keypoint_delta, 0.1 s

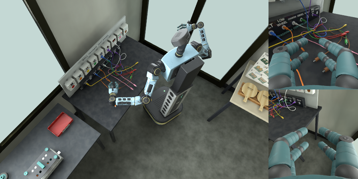R 519 1477 1476, -90 42 10, 11 0 99, 22, tips 19 -19 131, 19 19 131, -19 19 131, -19 -19 131. L -161 1627 883, -1 28 96, 100 0 1, 22, tips 19 19 131, 19 -19 131, -19 -19 131, -19 19 131. Base. Camera 1731, 2 89 45, 100 -3 0

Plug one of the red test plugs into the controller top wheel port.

Rt500500500i500499500m500500500r500500500 L504500543560501481553501504m500500500r500501500 B500500500
